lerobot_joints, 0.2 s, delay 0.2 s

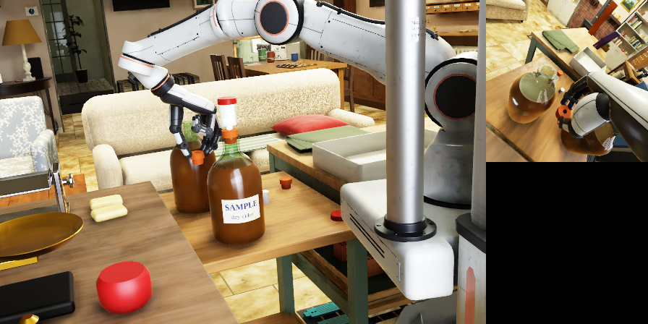R joints -51 60 45 -70 113 83, 601 457 202, 0 1 -100, 40 -92 -1, 28, tips 22 43 176, 34 93 178, 9 92 177, -15 61 79, -32 60 72. Torso joints 560. Base. Camera -729 451 531, 96 -9 -27, -11 -99 -8
{"j1.pos": -50.6, "j2.pos": 60.1, "j3.pos": 44.9, "j4.pos": -69.6, "j5.pos": 113.3, "j6.pos": 83.3, "grip.pos": 21, "thumb_x.pos": 21.8, "thumb_y.pos": 43.3, "thumb_z.pos": 175.6, "index_x.pos": 33.7, "index_y.pos": 93.4, "index_z.pos": 177.7, "middle_x.pos": 8.7, "middle_y.pos": 92.0, "middle_z.pos": 177.2, "ring_x.pos": -14.7, "ring_y.pos": 60.8, "ring_z.pos": 79.0, "little_x.pos": -31.6, "little_y.pos": 60.1, "little_z.pos": 71.8, "t1.pos": 560.2, "forward.pos": 0.0, "left.pos": 0.0, "turn_left.pos": 0.0}

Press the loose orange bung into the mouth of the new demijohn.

{"j1.pos": -50.7, "j2.pos": 48.9, "j3.pos": 58.6, "j4.pos": -66.6, "j5.pos": 97.9, "j6.pos": 79.3, "grip.pos": 10, "thumb_x.pos": 23.9, "thumb_y.pos": 66.8, "thumb_z.pos": 168.2, "index_x.pos": 31.7, "index_y.pos": 80.7, "index_z.pos": 174.2, "middle_x.pos": 8.3, "middle_y.pos": 80.7, "middle_z.pos": 172.9, "ring_x.pos": -14.3, "ring_y.pos": 60.5, "ring_z.pos": 79.4, "little_x.pos": -30.7, "little_y.pos": 59.6, "little_z.pos": 72.1, "t1.pos": 560.2, "forward.pos": -0.2, "left.pos": -0.1, "turn_left.pos": 0.0}
